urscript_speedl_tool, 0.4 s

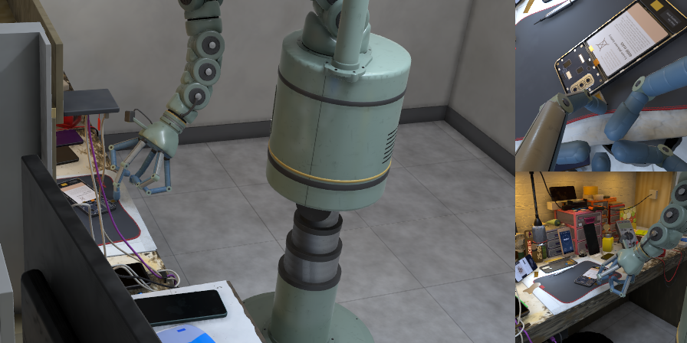R -208 1037 1683, -51 71 -49, 51 70 50, 9, tips 0 0 192, 15 -5 133, 9 13 133, -9 13 133, -15 -5 133. Camera 1050, 5 49 87, 99 -11 0

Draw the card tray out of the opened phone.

speedl(in_tool([0.000, -0.006, -0.002, 0.02, -0.01, 0.00]), a=5)
rq_move(240)
set_thumb([0.000, 0.000, 0.000])
set_index([0.000, 0.000, 0.000])
set_middle([0.000, 0.000, 0.000])
set_ring([0.000, 0.000, 0.000])
set_little([0.000, 0.000, 0.000])
